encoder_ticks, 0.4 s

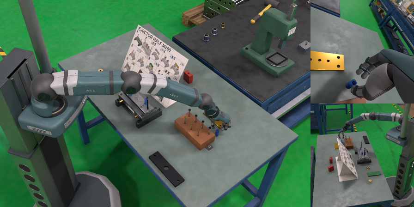R joints -25 85 36 27 9, 741 339 70, -12 5 -99, 95 30 -10, 28, tips 15 25 124, 24 68 126, 6 69 126. Torso joints 782. Base. Camera 809 -815 1411, -23 65 -72, 95 32 -1
1764,3017,2455,2360,2156,28,15,25,124,24,68,126,6,69,126,782,0,0,2048

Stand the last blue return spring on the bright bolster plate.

1763,3078,2386,2369,2157,28,16,25,124,24,67,126,6,69,126,782,0,0,2048
